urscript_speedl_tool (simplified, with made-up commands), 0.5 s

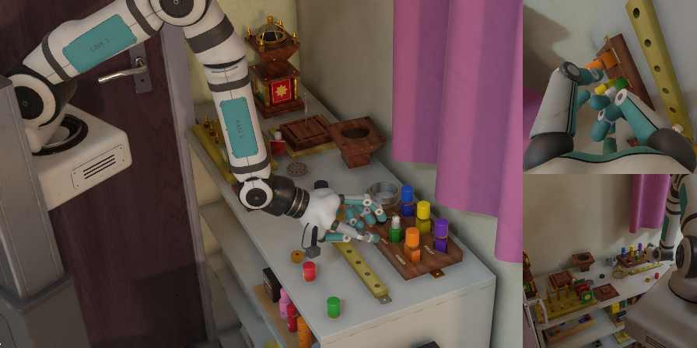R 133 1024 1308, 85 52 3, -19 25 95, 34, tips 0 -29 146, -22 7 87, -9 -14 111, -17 23 147, -39 -13 146. Base. Camera 1115, -4 55 83, 100 8 0

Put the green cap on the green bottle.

speedl(in_tool([0.121, -0.117, -0.073, -0.62, -0.19, -0.40]), a=5)
rq_move(198)
set_thumb([0.000, 0.000, 0.000])
set_index([0.000, 0.000, 0.000])
set_middle([0.000, 0.000, 0.000])
set_ring([0.000, 0.000, 0.000])
set_little([0.000, 0.000, 0.000])
set_base([0.000, 0.000, 0.000])
